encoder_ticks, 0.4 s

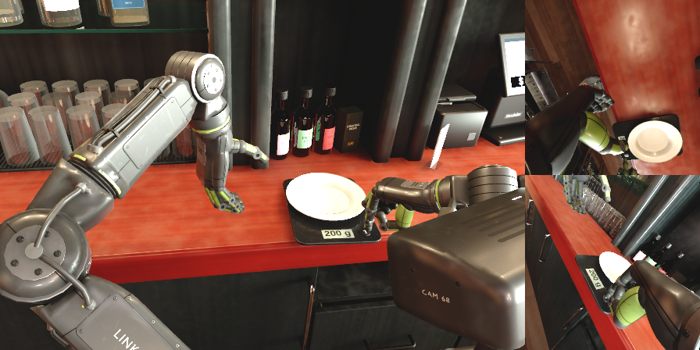R joints 127 51 -96 130 -96 49 -125, 396 -42 1141, 19 28 -94, 74 59 32, 0, tips 21 45 80, 18 48 124, 6 44 75, -10 40 67, -22 38 60. L joints 144 46 -109 88 133 -99 154, 438 190 1236, 27 -74 -62, 21 -58 78, 73, tips 15 -3 124, 21 -90 126, 4 -91 126, -13 -91 121, -28 -92 108. Torso joints 378. Camera -146 256 1628, 83 -13 -55, -14 -99 3
3494,2623,955,3522,951,2606,626,0,21,45,80,18,48,124,6,44,75,-10,40,67,-22,38,60,3682,2573,803,3045,3559,924,3801,73,15,-3,124,21,-90,126,4,-91,126,-13,-91,121,-28,-92,108,378

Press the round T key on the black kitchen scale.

3489,2624,953,3526,942,2603,631,0,22,44,81,17,49,125,6,44,75,-10,40,67,-22,39,60,3683,2573,803,3042,3559,922,3799,73,15,-3,124,21,-90,126,4,-91,126,-13,-91,121,-28,-93,108,378
